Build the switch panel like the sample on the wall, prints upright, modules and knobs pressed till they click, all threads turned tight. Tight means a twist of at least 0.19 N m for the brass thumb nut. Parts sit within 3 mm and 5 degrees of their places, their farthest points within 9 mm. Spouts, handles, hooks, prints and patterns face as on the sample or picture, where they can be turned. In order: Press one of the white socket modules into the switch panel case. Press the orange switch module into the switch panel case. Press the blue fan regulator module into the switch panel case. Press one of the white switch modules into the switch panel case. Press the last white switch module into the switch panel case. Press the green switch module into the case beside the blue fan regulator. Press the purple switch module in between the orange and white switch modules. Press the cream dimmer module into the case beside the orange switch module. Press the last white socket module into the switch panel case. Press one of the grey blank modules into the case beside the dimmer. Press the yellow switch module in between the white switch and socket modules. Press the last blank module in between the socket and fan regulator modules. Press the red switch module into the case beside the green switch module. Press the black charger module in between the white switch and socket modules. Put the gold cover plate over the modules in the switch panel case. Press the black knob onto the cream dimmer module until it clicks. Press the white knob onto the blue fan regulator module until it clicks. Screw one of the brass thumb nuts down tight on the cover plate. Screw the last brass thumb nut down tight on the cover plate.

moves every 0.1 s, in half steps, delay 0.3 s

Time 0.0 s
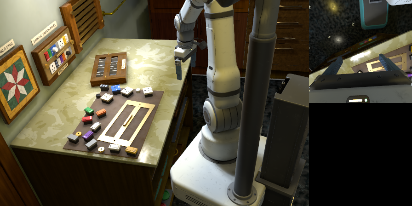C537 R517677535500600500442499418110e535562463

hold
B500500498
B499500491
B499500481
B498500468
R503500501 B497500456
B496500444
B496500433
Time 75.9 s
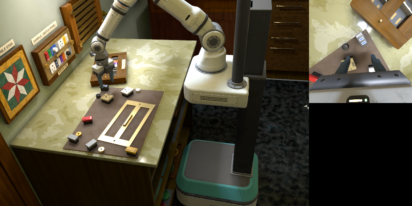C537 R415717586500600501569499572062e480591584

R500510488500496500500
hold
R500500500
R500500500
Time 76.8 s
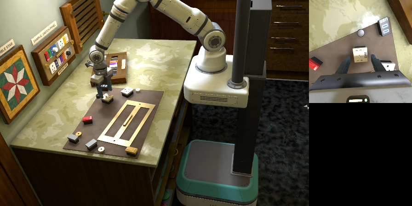C537 R415721569500600501553500585062e478594577

R500530500
R500526500
R500516500500498500460
R500508500500500500460
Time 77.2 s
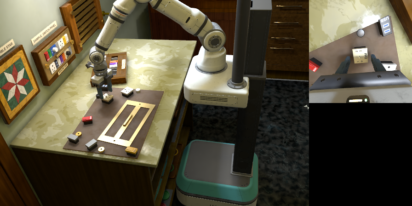C537 R415724569500600499554500584062e477595577

R500502500500500500460
R500500500500500500460
R500498500500500500490
R502500499500500500490
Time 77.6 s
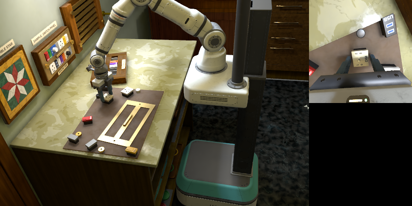C537 R415728569500600499554500584053e475598577

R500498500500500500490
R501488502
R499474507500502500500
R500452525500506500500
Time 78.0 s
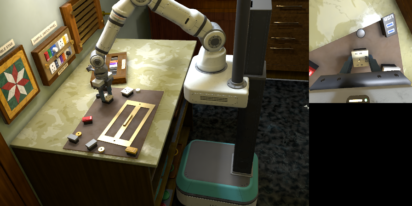C537 R415728569500600499554500584046e475598577

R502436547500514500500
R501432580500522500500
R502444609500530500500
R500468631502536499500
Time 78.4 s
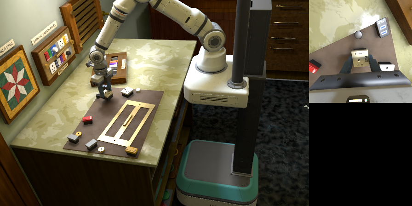C537 R414721572500600499556500583046e477595579

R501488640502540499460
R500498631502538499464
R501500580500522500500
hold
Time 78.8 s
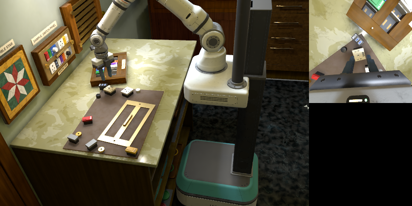C537 R414712596500600499573500568036e482589590

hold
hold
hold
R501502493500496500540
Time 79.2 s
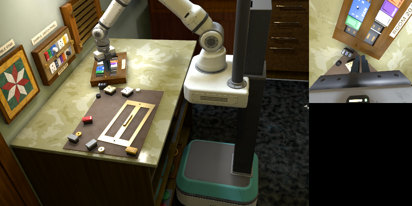C537 R414711609500600499582500558001e483590599

R502504483500492500540
R504510463500484500540
R505518444500474500540
R505526428500466500540
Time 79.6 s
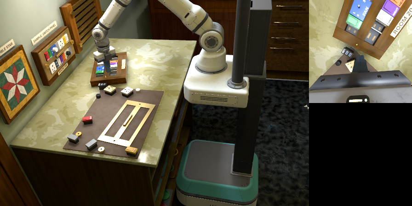C537 R414712608500600499581500559004e482590598

R505532424500464500535
R506530437501472502500
R502526455501480502500
R502516476500488500500
